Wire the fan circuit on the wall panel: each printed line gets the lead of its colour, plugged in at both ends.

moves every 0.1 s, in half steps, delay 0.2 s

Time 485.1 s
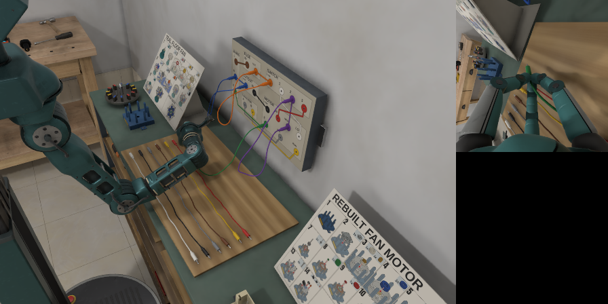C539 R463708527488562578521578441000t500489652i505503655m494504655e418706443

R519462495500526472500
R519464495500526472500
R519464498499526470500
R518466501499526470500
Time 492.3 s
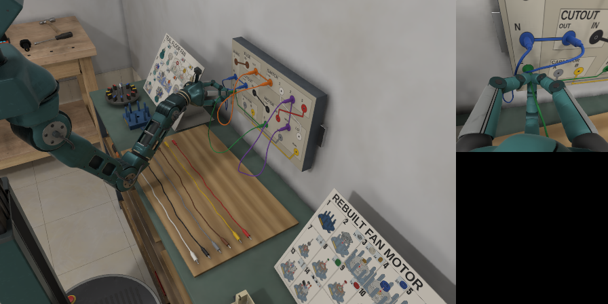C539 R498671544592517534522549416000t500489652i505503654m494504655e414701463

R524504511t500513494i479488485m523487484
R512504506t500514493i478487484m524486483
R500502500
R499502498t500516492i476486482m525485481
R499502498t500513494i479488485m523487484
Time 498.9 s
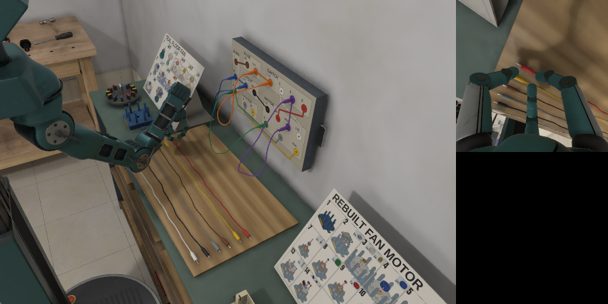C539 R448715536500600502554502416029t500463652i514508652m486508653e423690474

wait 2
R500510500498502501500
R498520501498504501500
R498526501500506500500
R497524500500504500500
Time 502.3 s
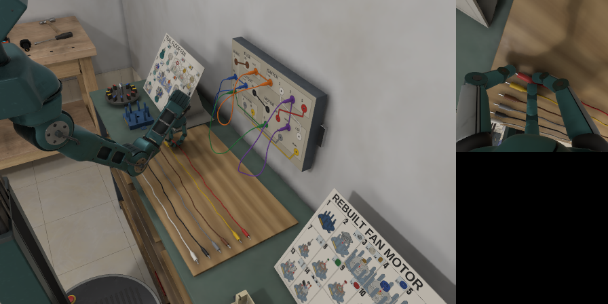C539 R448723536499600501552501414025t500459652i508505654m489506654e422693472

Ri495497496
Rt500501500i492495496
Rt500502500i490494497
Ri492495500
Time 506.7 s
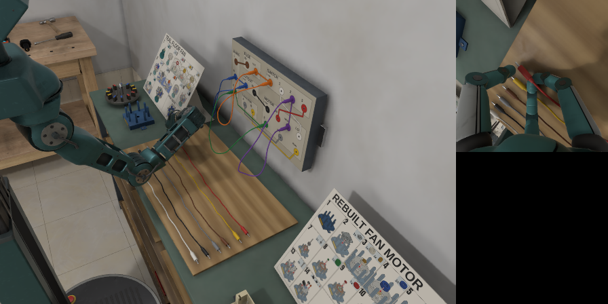C539 R448722536475592530558538428019t500459653i508505652m497502650e426695463

R503498497527496527500
R502498499527500527500
R500500500527500527500
R500502500526500525500i495497498
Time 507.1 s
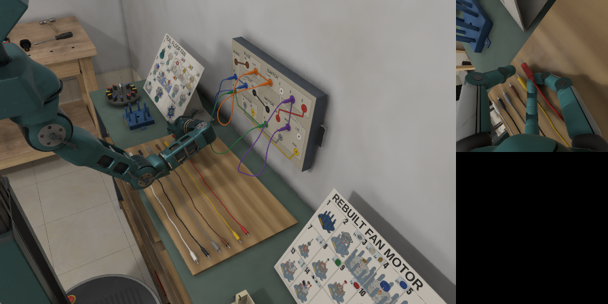C539 R448721536457578545553562443018t500459653i509505652m499501649e430695460

R503500500523500522500
R502500499517500517500
R502500499510500510500
hold
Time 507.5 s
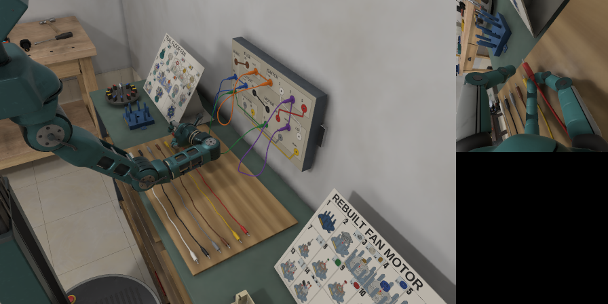C539 R447720536445559559540580456019t500459653i510506653m499501649e432695458

hold
hold
hold
R498500501498510501500t500505500i495497500m497502503
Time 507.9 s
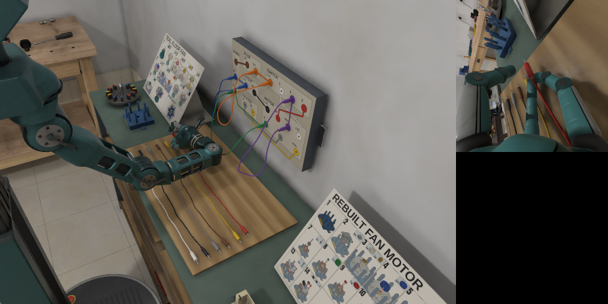C539 R448720536443554562537584460019t500459653i510506653m499501649e433694457

R497500500498520501500
R496502495500524500500t500505500i494496499
R497500497502522499500t500505500m500500501
R499500498500514500500t500505500
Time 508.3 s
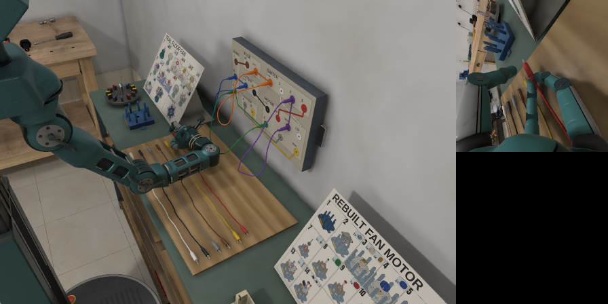C539 R448720537447555565534584457018t500463653i510505654m496502652e429697455

Rt500505500
Rt500505500
Rt500505500
Rt500505500m501499499
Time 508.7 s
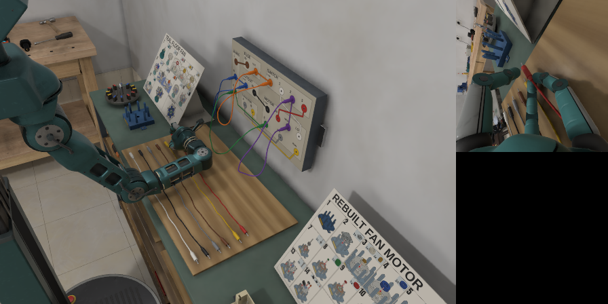C539 R447720536454555570529584454015t500469653i508505654m495503653e424701451

Rt500505500
Rt500505500
Rt500505500
Rt500505500
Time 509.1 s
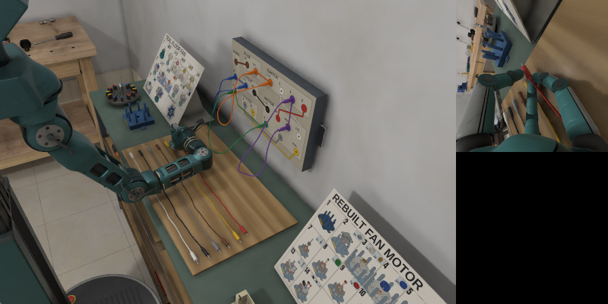C539 R447720536454555570529584454010t500475653i508505654m494503653e424701451

Rt500505500m502499499
Rt500501500
Rt500504498i490494495m507496496
Rt500508496i485491491m513493492
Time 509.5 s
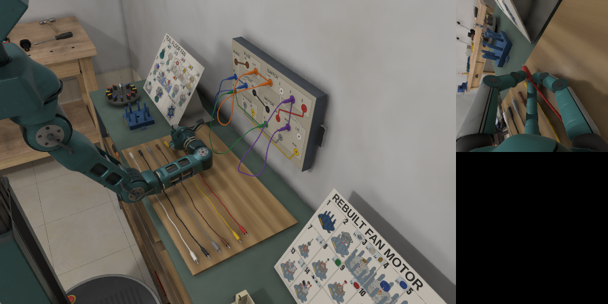C539 R448720536454555570529584454007t500480653i508505654m494503653e424701451

Rt500511494i482490488m515491490
Rt500509496i486492491m512493493
R500498500t500506497i488493492m509495494
R497490500
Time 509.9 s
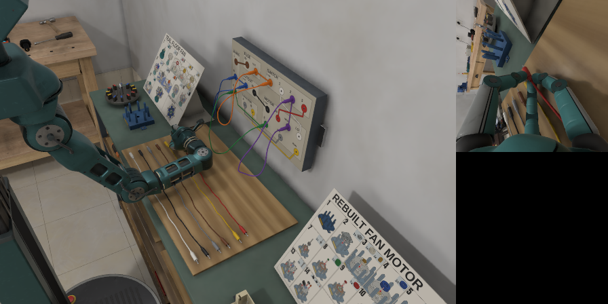C539 R448720536454555570529584454003t500482652i506504654m496502652e424701451

R495482497
R491474495
R491470495
R493478498
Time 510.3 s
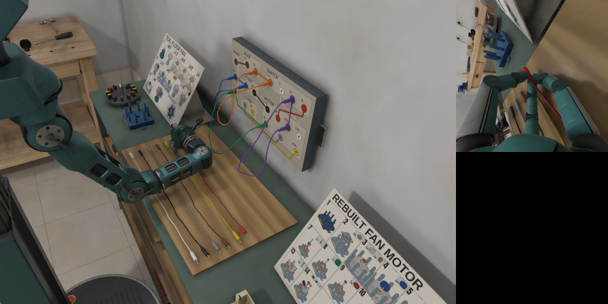C539 R447718536454555570529584454004t500482652i507504654m496502652e424702451

hold
hold
hold
hold
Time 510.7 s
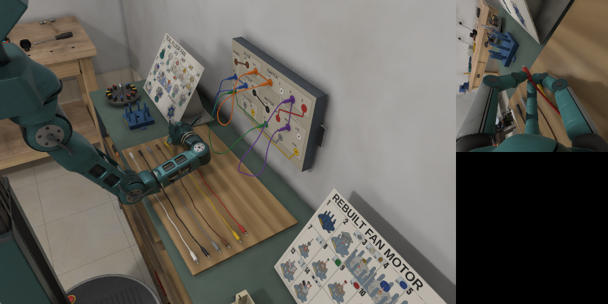C539 R446714535454555570529584454004t500482652i507504654m497502652e422702450

R502484490
R506468479500504497500
R517456463497510493500
R527450450493516488500
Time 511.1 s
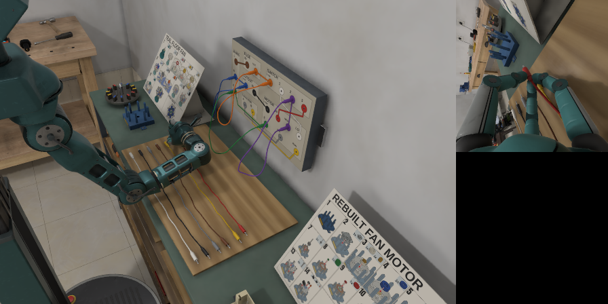C539 R446713535454555570529584454003t500482652i507504653m497502652e423702450

R533450440491522482500
R540454434491528479500
R542460438491530479500
R542462440490530478500
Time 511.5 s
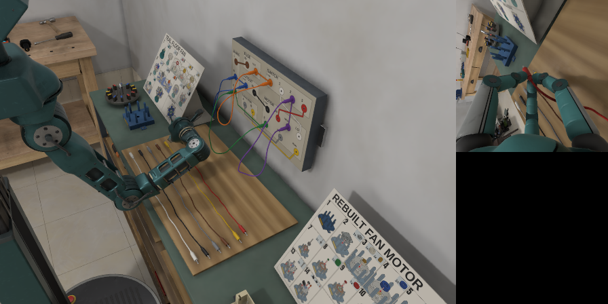C539 R451703525467561572531579447003t500482652i507504653m497502652e421705445

R540468444491530476500
R541470449494530477500
R541472452495530478500
R538474454495530478500
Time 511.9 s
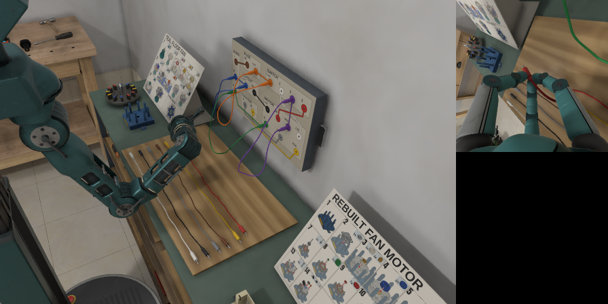C539 R460696512494570571530570435003t500482652i507504653m497502651e419706440

R536474455495530478500
R537474457497530477500
R538476459497530477500
R540476460498530476500
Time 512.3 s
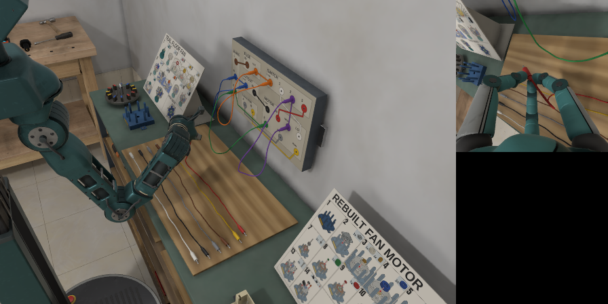C539 R469690502521571567525562426003t500482652i507504653m497502651e417707436

R539476463498530476500
R539476463498530476500
R541474464500530474500
R544474465501530476500
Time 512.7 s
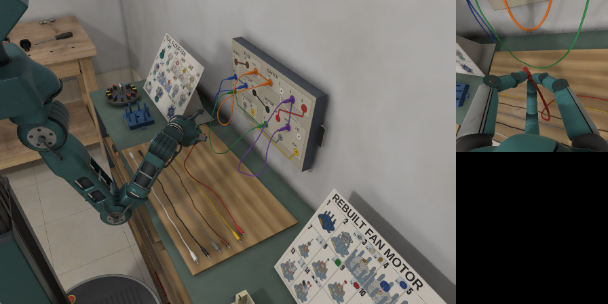C539 R478685493547567558518557420003t500482652i507504653m497502651e415708435

R545474466501530476500
R545474466503530475500
R547472469501530473500
R551470471501528473500
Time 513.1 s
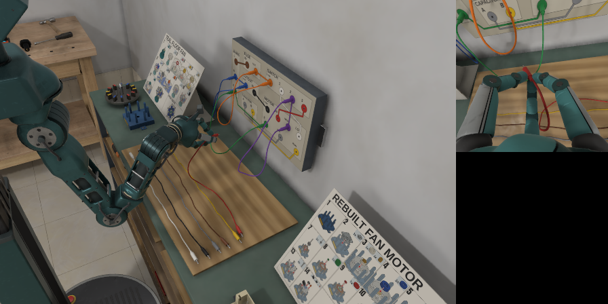C539 R487679485569557546510555417004t500482651i507504654m496502652e412709434

R558468476503528475500
R563466480504528473500
R572464488503528472500t500506498i486492492m510494494
R578464498503526475500t500507497i484491490m511494493
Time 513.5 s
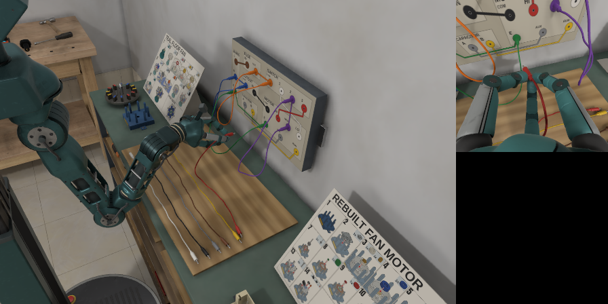C539 R498672478586541530503554416004t500482651i508504654m496502652e410710434

R575470514503520482500t500508497i483490489m513493492
R569478524501510489500t500508496i482490488
R554486526501504494500
R539492520
